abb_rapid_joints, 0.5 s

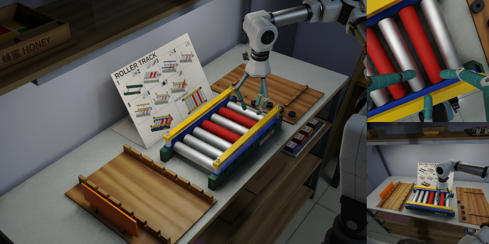R joints 118 48 -107 109 -76 85 23, 470 -150 951, 0 1 -100, -81 -58 -1, 46, tips 0 -30 200, 25 15 200, -25 15 200. Torso joints 280. Base. Camera -110 938 1815, 51 -61 -61, -77 -64 -1
MoveAbsJ [117.9,48.5,-106.8,109.5,-76.0,85.0,22.7], vmax, fine, tool0;
g_MoveTo 46.4;
Set_thumb [0.0,-29.6,200.2];
Set_index [25.5,15.1,199.8];
Set_middle [-25.2,15.3,199.9];
Set_torso [279.8];
Set_base [0.0,0.0,0.0];

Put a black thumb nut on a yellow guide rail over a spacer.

MoveAbsJ [112.1,58.2,-108.3,96.6,-82.0,85.0,-45.0], vmax, fine, tool0;
Set_thumb [0.0,-29.7,200.2];
Set_index [25.3,14.9,199.8];
Set_middle [-25.1,15.1,199.9];
Set_base [0.1,0.0,0.0];
